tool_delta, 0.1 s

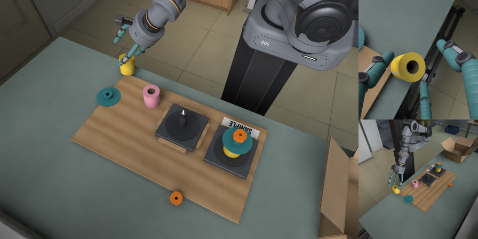R -185 599 662, -57 79 22, -59 -58 57, 88. Camera 687, 3 85 52, 100 -3 0

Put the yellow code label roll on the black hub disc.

R499494518500500500500
